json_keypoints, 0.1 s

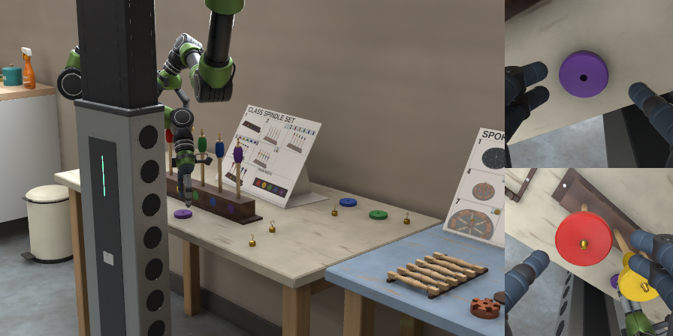R 294 281 273, 1 -2 -100, 63 -78 2, 69, tips 0 -43 145, 12 42 147, -12 42 147. L 151 45 63, 1 1 -100, -57 -82 -1, 69, tips 0 44 145, 12 -42 146, -12 -42 147. Base. Camera -1258 -1571 740, 70 66 -26, 69 -73 0
{"right": {"points": [292.8, 282.6, 393.0, 266.7, 315.1, 272.1, 322.2, 246.1, 274.0], "thumb": [0.0, -43.4, 145.2], "index": [11.5, 42.3, 146.8], "middle": [-11.5, 42.1, 146.5]}, "left": {"points": [149.6, 43.3, 182.5, 125.5, 8.0, 61.9, 176.1, 81.1, 63.2], "thumb": [0.0, 43.7, 145.2], "index": [11.5, -42.5, 146.5], "middle": [-11.5, -42.2, 147.0]}, "base": [0.0, 0.0, 0.000]}

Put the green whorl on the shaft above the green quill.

{"right": {"points": [306.2, 233.5, 411.3, 284.7, 268.3, 290.0, 331.7, 192.6, 292.7], "thumb": [0.0, -43.2, 145.2]}, "left": {"points": [149.7, 42.9, 182.5, 125.4, 7.9, 61.8, 176.2, 81.1, 63.2], "thumb": [0.0, 43.9, 145.2], "index": [11.5, -42.8, 146.5], "middle": [-11.5, -42.6, 147.0]}}
